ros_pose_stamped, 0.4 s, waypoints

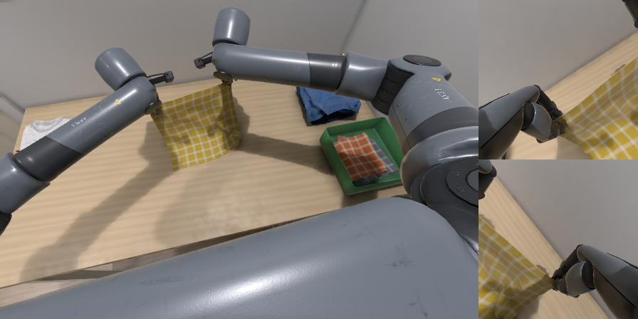R 633 -120 172, -11 -15 -98, 98 12 -13, 0, tips 15 44 123, 24 51 125, 6 51 126, -13 47 121. L 608 109 145, -13 -2 -99, -99 -9 14, 0, tips 14 -39 124, 24 -50 125, 6 -50 125, -13 -47 121. Base. Camera 112 -17 666, 44 -12 -89, -26 -96 0
right_pose: {position: {x: 0.6331, y: -0.1204, z: 0.1722}, orientation: {x: 0.656, y: 0.749, z: -0.092, w: 0.008}}
right_gripper: {position: 0.0000}
right_thumb: {thumb_x: 0.0146, thumb_y: 0.0444, thumb_z: 0.1233}
right_index: {index_x: 0.0238, index_y: 0.0512, index_z: 0.1252}
right_middle: {middle_x: 0.0056, middle_y: 0.0513, middle_z: 0.1263}
right_ring: {ring_x: -0.0126, ring_y: 0.0473, ring_z: 0.1208}
left_pose: {position: {x: 0.6077, y: 0.1093, z: 0.1450}, orientation: {x: 0.735, y: -0.674, z: -0.042, w: 0.053}}
left_gripper: {position: 0.0000}
left_thumb: {thumb_x: 0.0145, thumb_y: -0.0389, thumb_z: 0.1235}
left_index: {index_x: 0.0237, index_y: -0.0503, index_z: 0.1248}
left_middle: {middle_x: 0.0056, middle_y: -0.0500, middle_z: 0.1255}
left_ring: {ring_x: -0.0126, ring_y: -0.0473, ring_z: 0.1212}
base: {forward: 0.0000, left: 0.0000, turn_left: 0.000}

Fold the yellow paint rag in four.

right_pose: {position: {x: 0.6444, y: -0.1179, z: 0.1959}, orientation: {x: 0.658, y: 0.749, z: -0.072, w: 0.021}}
right_gripper: {position: 0.0001}
right_thumb: {thumb_x: 0.0208, thumb_y: 0.0720, thumb_z: 0.1101}
right_index: {index_x: 0.0220, index_y: 0.0336, index_z: 0.1176}
right_middle: {middle_x: 0.0056, middle_y: 0.0397, middle_z: 0.1199}
right_ring: {ring_x: -0.0127, ring_y: 0.0473, ring_z: 0.1208}
left_pose: {position: {x: 0.6156, y: 0.1102, z: 0.1648}, orientation: {x: 0.737, y: -0.675, z: -0.029, w: 0.033}}
left_thumb: {thumb_x: 0.0202, thumb_y: -0.0674, thumb_z: 0.1104}
left_index: {index_x: 0.0223, index_y: -0.0327, index_z: 0.1167}
left_middle: {middle_x: 0.0056, middle_y: -0.0395, middle_z: 0.1198}
left_ring: {ring_x: -0.0131, ring_y: -0.0472, ring_z: 0.1212}
